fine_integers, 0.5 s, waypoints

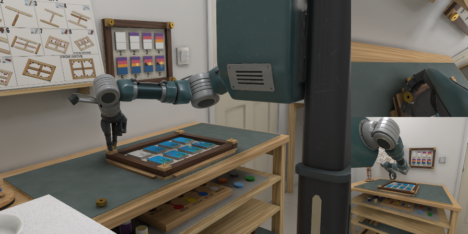R 567 94 67, 0 1 -100, 72 -69 -1, 18, tips 15 30 124, 24 63 125, 6 63 125, -10 43 56, -22 42 51. Base. Camera -318 698 357, 68 -71 -19, -73 -69 -4
56671,9394,6664,-28829,-12228,-105,1774,1489,3011,12433,2407,6278,12500,589,6290,12477,-1007,4340,5577,-2178,4179,5065,0,0,0

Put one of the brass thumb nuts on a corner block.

56703,9489,6788,-31233,-3208,56,295,1737,4690,11936,2294,5647,12312,567,5486,12129,-1020,4368,5556,-2108,4095,5133,6,1,1
